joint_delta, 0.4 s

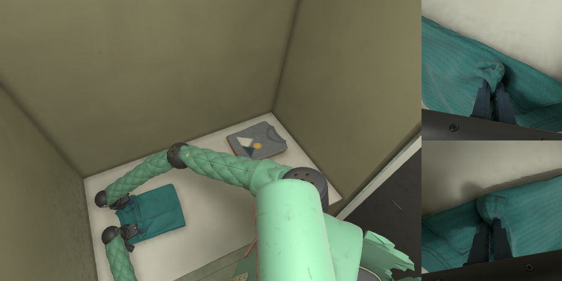R joints 70 9 -113 49 -99 84 87, 874 -117 44, -19 -44 -88, -58 -67 46, 7. L joints 24 14 -36 82 53 -85 -5, 726 -7 43, -14 -49 -86, 57 67 -47, 7. Torso joints 929. Base. Camera 154 183 1404, 31 -53 -79, -88 -48 -2

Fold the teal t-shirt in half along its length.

R498495500490500502496527 L501500501498501500499527 B500500500
